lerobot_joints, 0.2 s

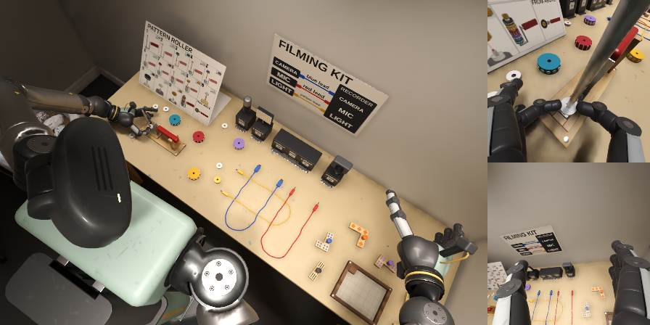R joints 87 133 -58 128 -41 20 -154, 400 -535 601, 92 9 -39, 2 -98 -20, 126, tips 0 -75 145, 23 74 147, 0 74 147, -23 74 147. L joints 52 72 -111 78 6 39 148, 456 395 38, 39 -70 -61, -83 -55 10, 19, tips 0 20 129, 23 -77 145, 0 -17 131, -23 -78 145. Torso joints 857. Base. Camera 64 -264 1217, 36 17 -92, 52 -86 4
{"right_j1.pos": 87.0, "right_j2.pos": 132.6, "right_j3.pos": -58.0, "right_j4.pos": 128.0, "right_j5.pos": -41.2, "right_j6.pos": 19.8, "right_j7.pos": -154.3, "right_grip.pos": 100, "right_thumb_x.pos": 0.0, "right_thumb_y.pos": -75.3, "right_thumb_z.pos": 145.1, "right_index_x.pos": 23.0, "right_index_y.pos": 73.6, "right_index_z.pos": 146.7, "right_middle_x.pos": 0.0, "right_middle_y.pos": 73.6, "right_middle_z.pos": 146.7, "right_ring_x.pos": -23.0, "right_ring_y.pos": 73.6, "right_ring_z.pos": 146.7, "left_j1.pos": 51.9, "left_j2.pos": 72.2, "left_j3.pos": -111.2, "left_j4.pos": 78.3, "left_j5.pos": 6.5, "left_j6.pos": 38.8, "left_j7.pos": 147.9, "left_grip.pos": 15, "left_thumb_x.pos": 0.0, "left_thumb_y.pos": 19.6, "left_thumb_z.pos": 128.8, "left_index_x.pos": 23.0, "left_index_y.pos": -77.3, "left_index_z.pos": 144.7, "left_middle_x.pos": 0.0, "left_middle_y.pos": -17.5, "left_middle_z.pos": 131.0, "left_ring_x.pos": -23.0, "left_ring_y.pos": -78.0, "left_ring_z.pos": 144.9, "t1.pos": 857.5, "forward.pos": 0.0, "left.pos": 0.0, "turn_left.pos": 0.0}

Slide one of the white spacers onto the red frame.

{"right_j1.pos": 86.9, "right_j2.pos": 132.4, "right_j3.pos": -57.8, "right_j4.pos": 128.1, "right_j5.pos": -41.3, "right_j6.pos": 19.5, "right_j7.pos": -154.1, "right_grip.pos": 100, "right_thumb_x.pos": 0.0, "right_thumb_y.pos": -75.3, "right_thumb_z.pos": 145.1, "right_index_x.pos": 23.0, "right_index_y.pos": 73.6, "right_index_z.pos": 146.8, "right_middle_x.pos": 0.0, "right_middle_y.pos": 73.6, "right_middle_z.pos": 146.8, "right_ring_x.pos": -23.0, "right_ring_y.pos": 73.6, "right_ring_z.pos": 146.8, "left_j1.pos": 50.5, "left_j2.pos": 71.0, "left_j3.pos": -110.8, "left_j4.pos": 76.6, "left_j5.pos": 7.5, "left_j6.pos": 38.9, "left_j7.pos": 148.5, "left_grip.pos": 17, "left_thumb_x.pos": 0.0, "left_thumb_y.pos": 20.7, "left_thumb_z.pos": 128.9, "left_index_x.pos": 23.0, "left_index_y.pos": -77.4, "left_index_z.pos": 144.7, "left_middle_x.pos": 0.0, "left_middle_y.pos": -18.4, "left_middle_z.pos": 131.0, "left_ring_x.pos": -23.0, "left_ring_y.pos": -77.8, "left_ring_z.pos": 145.0, "t1.pos": 857.3, "forward.pos": -0.1, "left.pos": 0.2, "turn_left.pos": 0.0}
